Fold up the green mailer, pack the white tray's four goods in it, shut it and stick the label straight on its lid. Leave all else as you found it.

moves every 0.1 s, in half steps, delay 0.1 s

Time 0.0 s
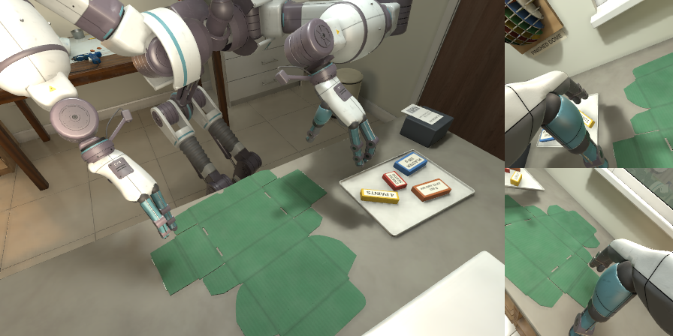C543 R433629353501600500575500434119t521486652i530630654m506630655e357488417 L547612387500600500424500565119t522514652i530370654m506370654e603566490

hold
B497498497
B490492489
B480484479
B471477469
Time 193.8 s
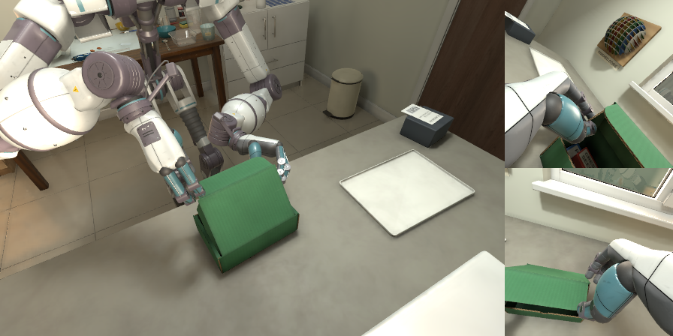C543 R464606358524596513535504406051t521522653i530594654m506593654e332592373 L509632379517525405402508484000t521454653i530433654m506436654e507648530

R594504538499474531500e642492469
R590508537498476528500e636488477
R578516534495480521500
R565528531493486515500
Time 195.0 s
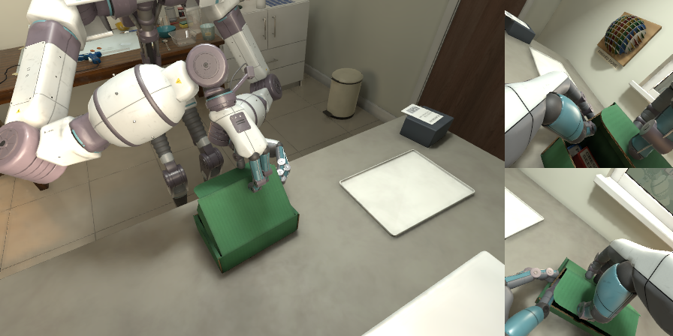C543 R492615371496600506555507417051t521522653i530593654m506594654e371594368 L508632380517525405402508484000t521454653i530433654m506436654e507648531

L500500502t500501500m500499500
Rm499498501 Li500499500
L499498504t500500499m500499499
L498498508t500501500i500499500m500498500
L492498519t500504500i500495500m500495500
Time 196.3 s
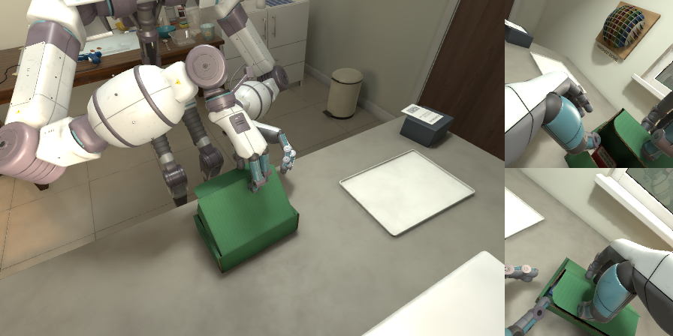C543 R492615371496600506555507417050t521523653i530593654m506593655e371594368 L508631391506539408400507496047t521477653i530409655m506409654e518642542

L534488524532526503500e587430522
L533488516530528503500e584426517
L534492506526530502500e579424512
L535496489523532499500e572424506
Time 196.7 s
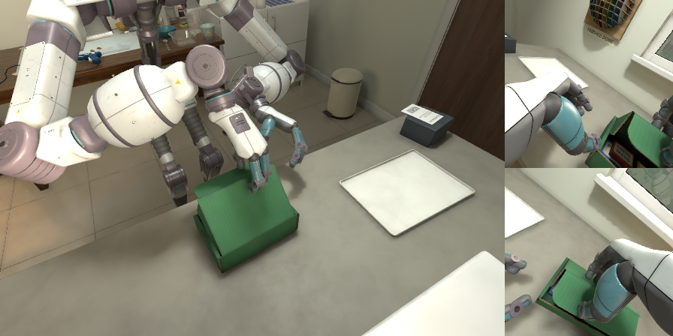C543 R492615371496600506555507417050t521523653i530593654m506593654e371594368 L514629396489558419401503516051t521478653i530407654m506407654e535628547

L534500477517536496500e566428500
L534502467514538493500e557432494
Rm500501500 L533506462512540492500e552436489
L534504458510540494500e547436482
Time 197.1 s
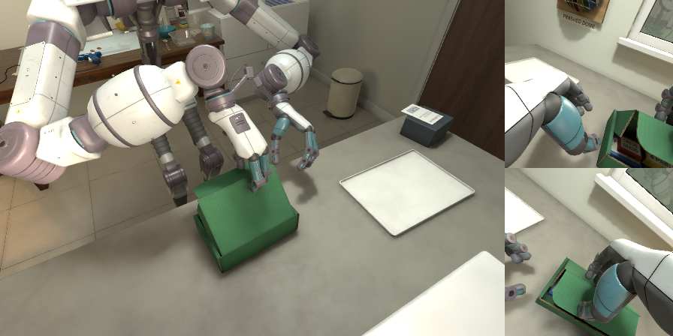C543 R492615371496600506555507417050t521523653i530593654m506593654e371594368 L520630393473569433408502540051t521478653i530407654m506407654e548614547

L534506458510538494500
L532504458510538494500
L530506458510540492500
L530506458508540494500
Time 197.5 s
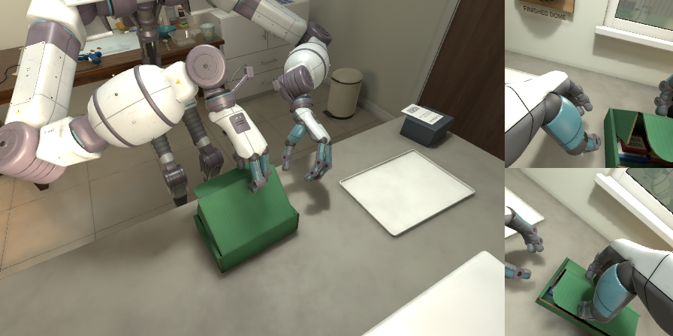C543 R492615371496600506555507417050t521523653i530593654m506594654e371594368 L526631386459575448423502563051t521478653i530407654m506407654e557602542

L526510457507540495500
L522512456507538495500
L516516456505540497500
L510518457502540498500
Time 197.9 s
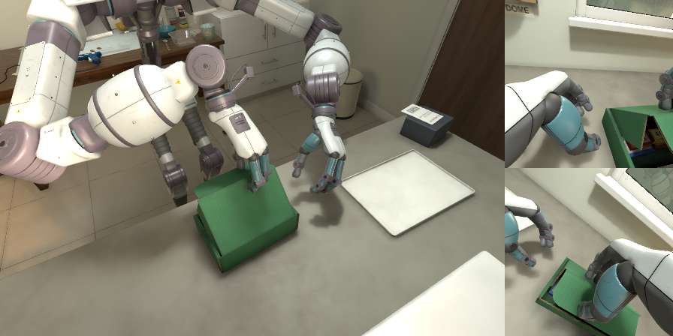C543 R492615371496600506555507417050t521523653i530593654m506594654e371594368 L531632378450579465443500582051t521478653i530407654m506407654e563592532

Ri500501500 L507522459502540502500
L501524457500540502500
L499526459499540504500
L495524458499540504500
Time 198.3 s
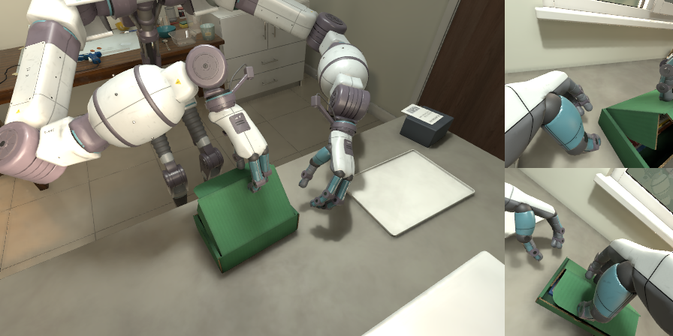C543 R492615371496600506555507417050t521523653i530594654m506594654e371594368 L532636371442579482469499595051t521478653i530407654m506407654e563589519

Ri500499500 L495524458499538504500
L493526459499538504500
L488528462499538506500
L473532473499534512500
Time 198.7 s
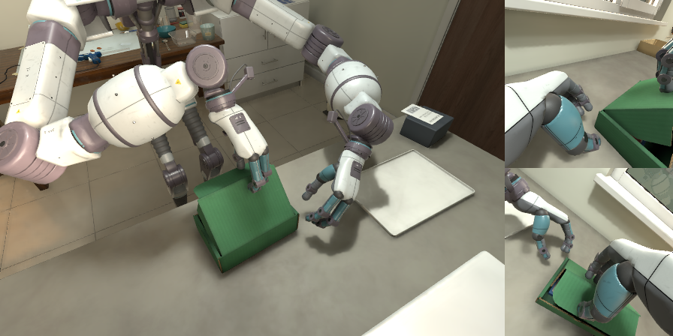C543 R492615371496600506555507417050t521523653i530593654m506594654e371594368 L531641363436577498497499600051t521478653i530407654m506407654e556595502

L464534486500526516500
L469524501501514513500
Rt500500501 L481508510
L493500511
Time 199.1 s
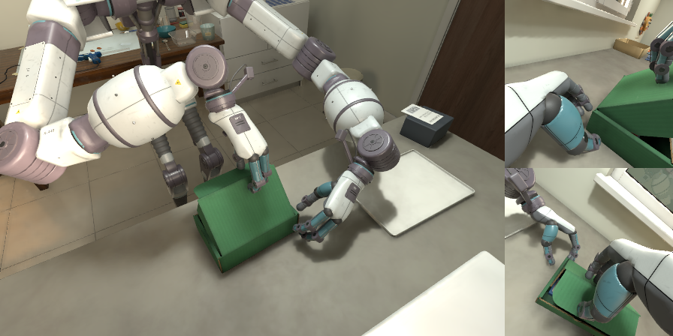C543 R492615371496600506555508417050t521523653i530593654m506594654e371594368 L525647360430571511516501599051t521478653i530407654m506407654e547599488

hold
R500502500
hold
R500502500498500500500
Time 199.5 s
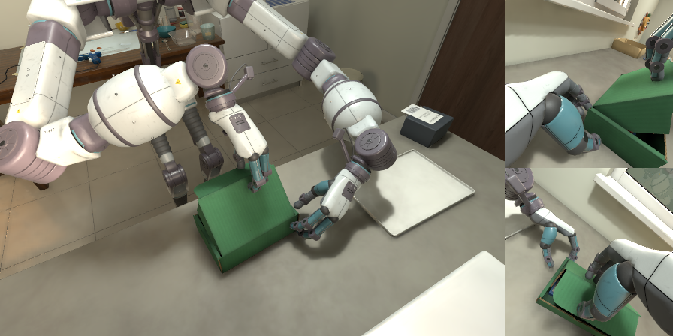C543 R492615371496600506555507417051t521523654i530593654m506594654e371594368 L524647361430571511516501599051t521478653i530407654m506407654e548600490

R497506503493502494500t500500499
R492512506486502491500
R488516510482502490500
R490518510480502489500m500499500e470510506
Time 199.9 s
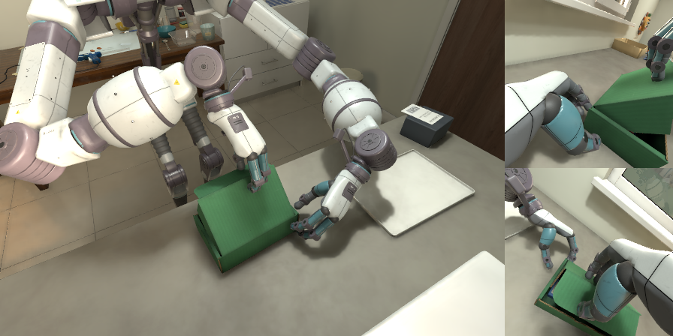C543 R492616371499600501554502416050t521523653i530593654m506594654e369595369 L525647361430571511516500599051t521478653i530407654m506407654e548600490

R492520508482502488500
R494520507482500488500
R494522507482500490500m500500501
R495522505480500489500 L500500500
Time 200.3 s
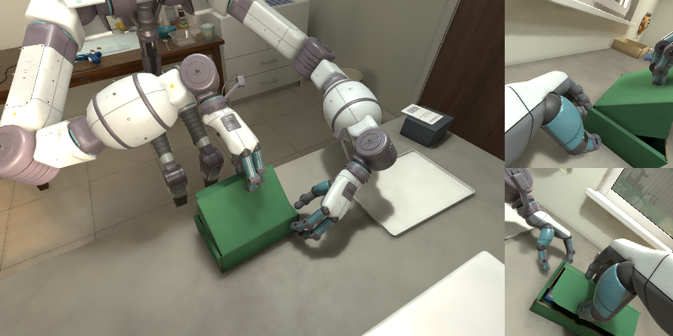C543 R490619372508599488553486416051t522522653i530593654m506593654e363598370 L524647361430571511516501599051t521478653i530407654m506407654e548600490

R497528503478500487500
R498536502476500486500
R500536498480498487500
R503532495488498491500e484514509
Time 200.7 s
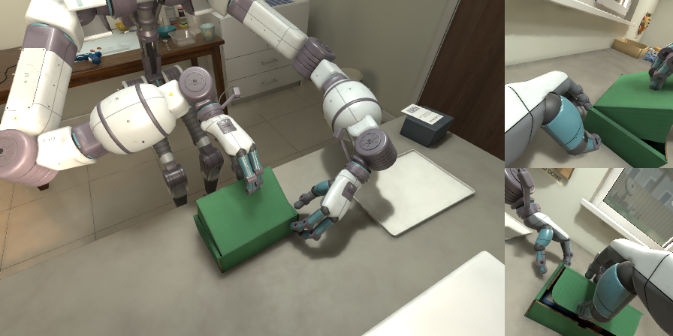C543 R490624372516595474550469419051t522522653i530593654m506594655e359602373 L524647361430571511516501599051t521478653i530407654m506407654e548600490

R506528491493500494500t499501500m500499499e491508504
R506526493495500497500
R502524498491500496500
R498524502491500496500i500499501
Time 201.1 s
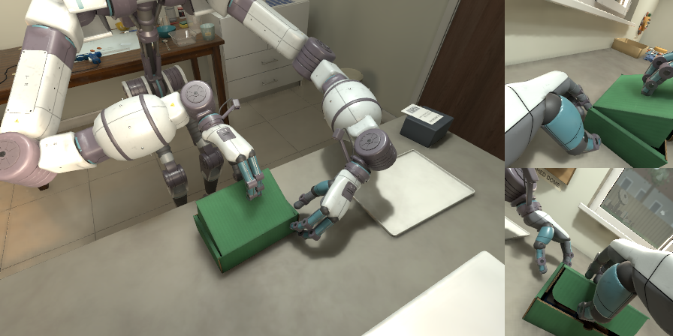C543 R491629371521592468549462422051t521522653i530593654m506593654e357604374 L524647361430571511516501599051t521478653i530407654m506407654e548600490

R497520503498500500500t500502500
R498514502507500504500t500503500
Ri500499500
Rt501504500
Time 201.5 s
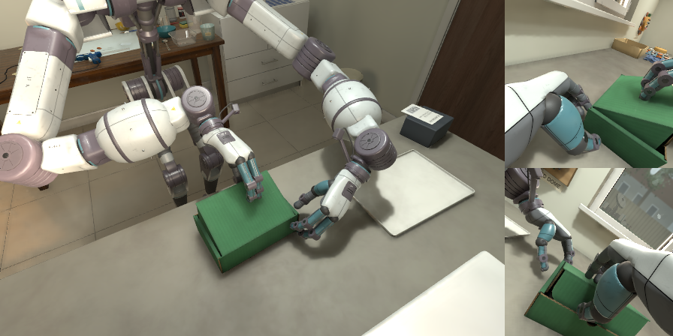C543 R491631372521592466549460422053t521520653i530594655m506594654e356606376 L524647361430571511516501599051t521478653i530407654m506407654e548600490

Rt501505500i500499499
Rt501506500m500499501
R500506498503500503500
R500508498511500507500t501506500
R501508496520500513500
